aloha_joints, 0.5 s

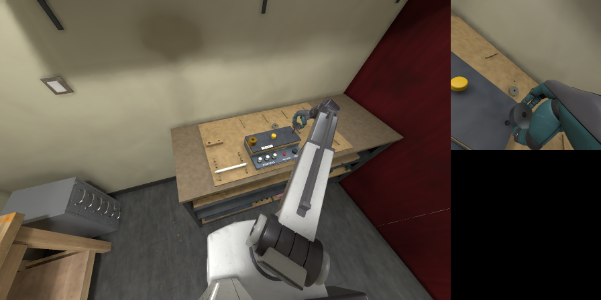R joints 37 91 174 29 -68 -53, 680 -353 999, -1 0 -100, 98 20 -1, 42, tips 15 18 122, 24 75 123, 6 74 123, -8 29 64, -17 31 56. Torso joints 686. Base. Camera 28 163 1658, 60 -6 -80, -9 -100 0
[0.637, 1.592, 0.174, 0.499, -1.179, -0.930, 0.45, 0.015, 0.018, 0.122, 0.024, 0.075, 0.123, 0.006, 0.074, 0.123, -0.008, 0.029, 0.064, -0.017, 0.031, 0.056, 0.686, 0.000, 0.000, 0.000]

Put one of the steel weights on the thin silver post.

[0.636, 1.564, 0.168, 0.498, -1.140, -0.951, 0.29, 0.016, 0.036, 0.118, 0.024, 0.068, 0.122, 0.006, 0.063, 0.119, -0.008, 0.028, 0.063, -0.017, 0.031, 0.056, 0.686, 0.000, 0.000, 0.000]
